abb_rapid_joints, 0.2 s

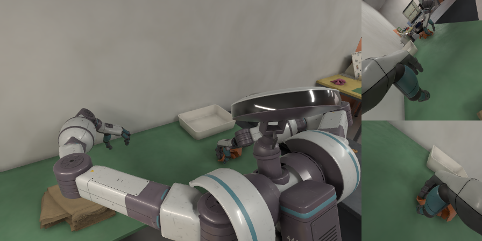R joints 112 72 -112 130 31 -60 83, 595 -298 34, 0 0 -100, 100 -8 0, 29, tips 22 34 153, 29 82 154, 6 83 155. L joints 110 39 -89 57 133 -72 -94, 882 233 147, 14 -17 -98, 17 98 -14, 70, tips 21 -13 153, 30 -103 155, 5 -103 154. Torso joints 440. Base. Camera -187 492 962, 72 -45 -53, -51 -86 3
T_ROB_R: MoveAbsJ [112.2,71.9,-112.3,129.8,31.3,-60.4,83.1], vmax, fine, tool0;
T_ROB_R: g_MoveTo 28.6;
T_ROB_R: Set_thumb [21.5,33.7,152.9];
T_ROB_R: Set_index [29.5,82.2,154.4];
T_ROB_R: Set_middle [6.0,83.2,154.5];
T_ROB_L: MoveAbsJ [110.3,39.0,-89.1,57.3,132.9,-72.2,-93.8], vmax, fine, tool0;
T_ROB_L: g_MoveTo 69.8;
T_ROB_L: Set_thumb [21.0,-12.8,153.5];
T_ROB_L: Set_index [29.9,-102.9,154.7];
T_ROB_L: Set_middle [5.4,-103.0,154.5];
Set_torso [440.4];
Set_base [0.0,0.0,0.0];

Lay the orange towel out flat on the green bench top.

T_ROB_R: g_MoveTo 25.2;
T_ROB_R: Set_thumb [21.5,33.7,153.9];
T_ROB_R: Set_index [29.4,81.2,154.4];
T_ROB_R: Set_middle [6.0,83.0,154.1];
T_ROB_L: g_MoveTo 69.5;
T_ROB_L: Set_thumb [20.9,-12.8,153.5];
T_ROB_L: Set_index [30.0,-102.8,154.7];
T_ROB_L: Set_middle [5.3,-103.1,154.5];
